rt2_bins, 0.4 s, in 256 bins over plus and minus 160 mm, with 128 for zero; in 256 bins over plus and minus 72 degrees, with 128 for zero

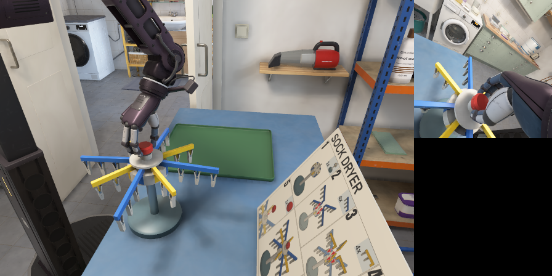R 24 -560 222, 0 0 -100, -100 0 0, 29, tips 14 18 104, 20 60 105, 4 60 106, -8 34 48, -18 34 43. Base. Camera -286 -998 556, 66 55 -52, 64 -77 -1

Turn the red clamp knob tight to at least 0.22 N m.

0 128 128 127 128 128 157 124 127 124 128 128 133 128 128 134 128 128 128 130 128 127 130 128 128 128
